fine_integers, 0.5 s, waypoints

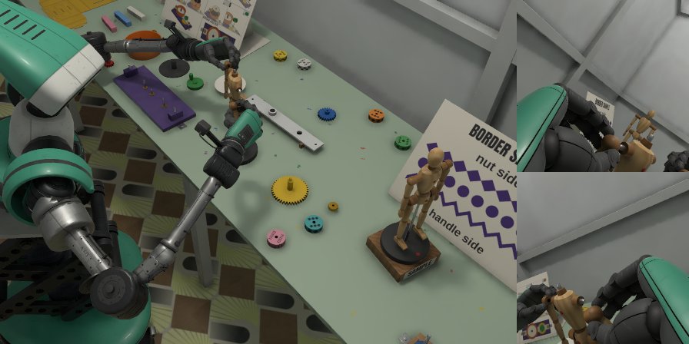R 565 -119 274, -2 95 -32, 92 14 36, 10, tips 14 34 124, 21 61 126, 3 56 125, -13 52 122, -28 54 109. L 597 78 267, 7 -100 -3, -92 -5 -39, 9, tips 16 -33 124, 21 -60 126, 4 -54 125, -13 -51 121, -28 -53 109. Base. Camera 327 -1080 1126, 20 64 -74, 95 -30 0
56462,-11876,27375,-11643,-17761,-12618,970,1443,3380,12425,2054,6095,12630,348,5605,12529,-1272,5229,12187,-2778,5364,10938,59695,7766,26704,10737,-15063,15210,925,1571,-3307,12445,2052,-6042,12602,388,-5424,12486,-1256,-5078,12109,-2779,-5321,10900,0,0,0

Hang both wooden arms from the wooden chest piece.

59768,-9125,27015,-10528,-15453,-14442,0,1736,5350,11729,1994,4575,12109,413,5195,12338,-1269,5206,12178,-2749,5328,10937,59721,7803,26691,10732,-15057,15211,0,1786,-5156,11825,2009,-4444,12020,391,-5164,12393,-1257,-5075,12111,-2775,-5317,10901,-2,-2,-2
